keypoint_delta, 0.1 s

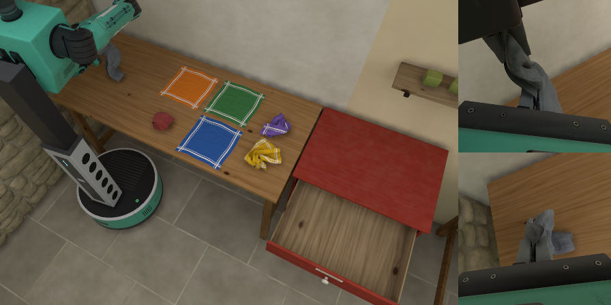R -801 1327 1592, 20 81 56, 83 16 -53, 5. L -798 1370 1593, 64 4 77, 61 58 -54, 5. Base. Camera 2385, -3 85 52, 100 4 0

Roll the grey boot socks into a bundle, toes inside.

R500500500503500498495499504 L500500500497498502503503497 B500500500
